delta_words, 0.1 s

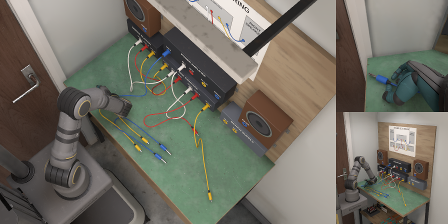R -319 1594 732, -68 73 -2, -3 0 100, 9, tips 15 24 90, 14 55 92, 5 37 62. Base. Camera 1593, 0 92 39, 100 0 0

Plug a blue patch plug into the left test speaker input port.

R right 0 close 5t500504500i501495500m500500500
